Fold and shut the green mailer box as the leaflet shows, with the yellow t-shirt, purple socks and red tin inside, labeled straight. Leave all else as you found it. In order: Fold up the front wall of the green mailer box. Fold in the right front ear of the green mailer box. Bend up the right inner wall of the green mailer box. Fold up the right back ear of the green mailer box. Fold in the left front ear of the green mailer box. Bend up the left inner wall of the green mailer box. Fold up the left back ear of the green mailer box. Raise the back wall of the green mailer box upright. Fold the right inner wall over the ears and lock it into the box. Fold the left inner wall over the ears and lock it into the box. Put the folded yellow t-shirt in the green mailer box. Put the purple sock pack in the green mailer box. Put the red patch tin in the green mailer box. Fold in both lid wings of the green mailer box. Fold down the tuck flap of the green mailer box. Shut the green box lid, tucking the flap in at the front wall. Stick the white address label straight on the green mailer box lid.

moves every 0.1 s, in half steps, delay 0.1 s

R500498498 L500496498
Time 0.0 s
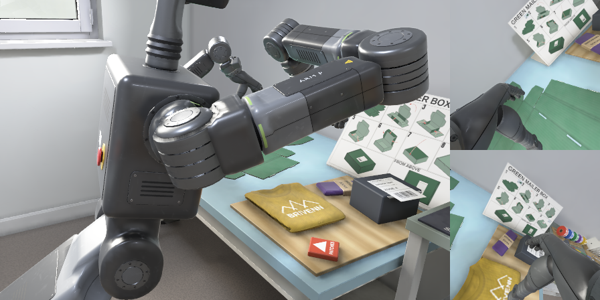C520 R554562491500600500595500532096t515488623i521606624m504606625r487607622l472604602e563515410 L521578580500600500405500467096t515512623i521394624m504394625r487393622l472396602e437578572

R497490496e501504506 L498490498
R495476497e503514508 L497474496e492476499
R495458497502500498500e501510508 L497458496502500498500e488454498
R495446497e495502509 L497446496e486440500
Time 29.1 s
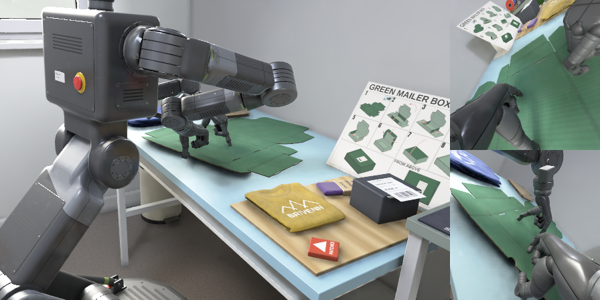C520 R475613567508598518542481589026t516519606i516576607m506544574r490540566l478539560e535545522 L493614606501600502408500538072t511513621i514395624m506456575r490460567l478461560e396582614

R512474522515484494500
R516468526517478493500t499503496
R519470527513480494500t499503497e523478466 Lt509496502i506514504
R520476521512482496500e525492451
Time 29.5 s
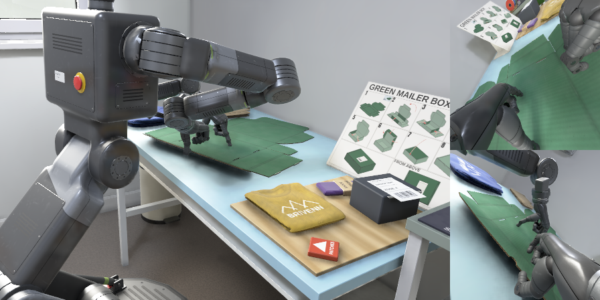C520 R476608569508596526530472591025t517520605i516576607m506544574r490540566l478539560e538541518 L493614606501600502408500538072t510513621i515395624m506456575r490460567l478461560e396582614

R521480519512482496500t498501498e525498443 Lt510496502
R523482519510482496500e524488448
R526486520506480497500t496500498
R528488522502480500500t495499499e520466460 Li506513503
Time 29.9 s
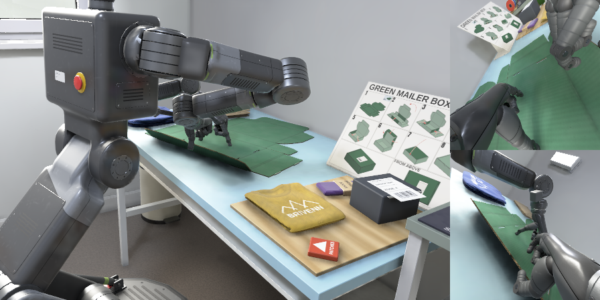C520 R478604572506594533519467592024t518521605i516576607m506544574r490540566l478539560e542540510 L494614606502600502408501538072t511513622i515396624m506456575r490460567l478461560e396582614

R527490520500480500500t495498499e519474452
R530490524502474500500t495497499e518472448
R537490529502466500500
R543498530502462500500t496498499
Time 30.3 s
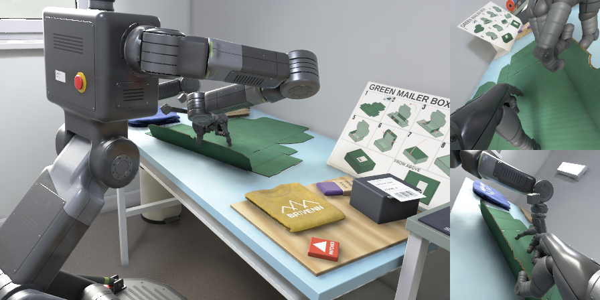C520 R482602575501594534504466594025t516520605i516576607m506544574r490540566l478539560e545534501 L494614606502600502408501538072t512513622i516396624m506456575r490460567l478461560e396582614

R545504529500462500500t497498499
R544514523500462500500
R544522521500464500500t497498499
R543530515500472500500 Li504513504
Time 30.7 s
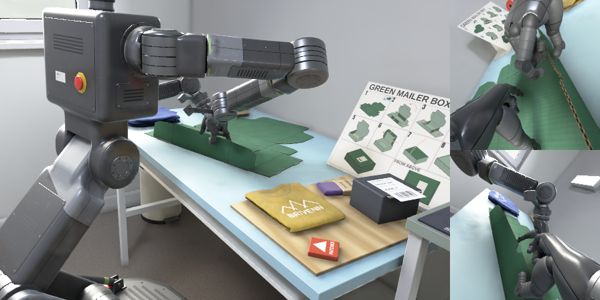C520 R490603581491594533476466591026t515518606i516576607m506544574r490540566l478539560e547526494 L494614606502600502408501538072t512513622i516396624m506456575r490460567l478461560e396582614

R538536512
R530530507t498497499 Lt508496501
R517518503 Li504513503
Rt497495500
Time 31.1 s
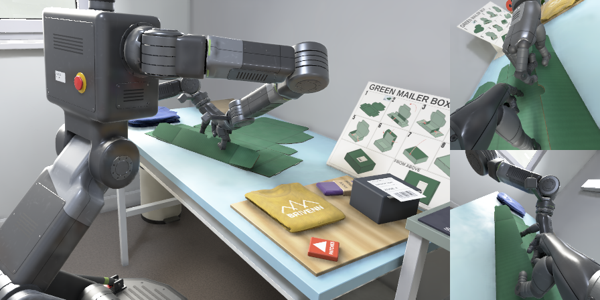C520 R496608582488594532468466588024t516521605i516576607m506544574r490540566l478539560e547529492 L493614606501600502408501538071t512512622i516396624m506456575r490460567l478461560e396582614

Rt497494500 Lt508496501
R511514504t497493500
Rt496492500
R511514504 Li503513504
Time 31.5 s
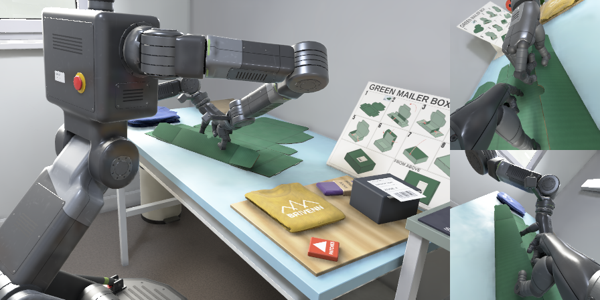C520 R496608582488594532468466588024t517521606i516576607m506544574r490540566l478539560e547529492 L493614606501600502408501538071t512512622i516395624m506456575r490460567l478461560e396582614

Rt496491500
Lt508496501
Rt495490500 Li503513503
Rt495490500
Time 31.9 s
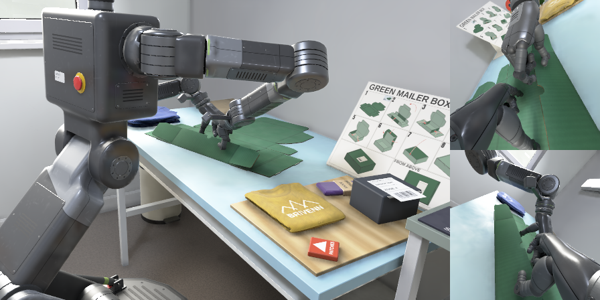C520 R496608582488594531468466589024t517520606i516576607m506544574r490540566l478539560e547529492 L493614605501600502408500538071t511512622i516395624m506456575r490460567l478461560e397582614

Rt495489499
Rt495489499 Lt508496501
hold
Rt495488499
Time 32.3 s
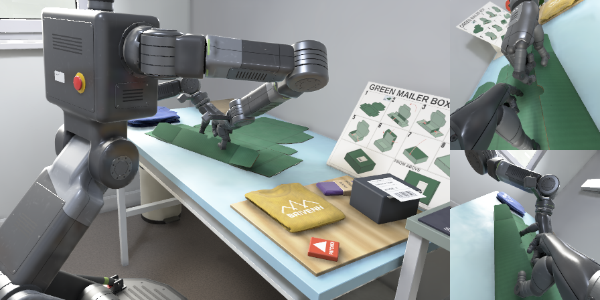C520 R496608583488594531468466589025t517519607i516576607m506544574r490540566l478539560e547528493 L493614605501600502408500538071t511512622i515395624m506456575r490460567l478461560e397582614

hold
hold
Rt495489498
hold
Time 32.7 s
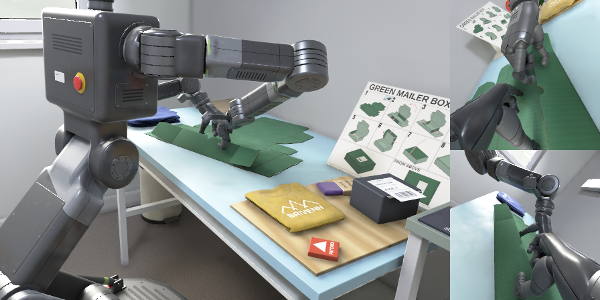C520 R496607583488594531468466589027t517518608i516576607m506544574r490540566l478539560e547528493 L493614605501600502408500538071t511512622i515395624m506456575r490460567l478461560e397582614

Rt495489497
hold
hold
hold
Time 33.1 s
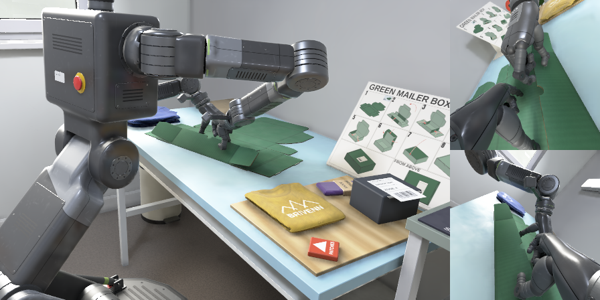C520 R496608583488594531468466589028t516517608i516576607m506544574r490540566l478539560e547528493 L493614605501600502408500538071t511512622i515395624m506456575r490460567l478461560e397582614

hold
Rt496490496
hold
hold
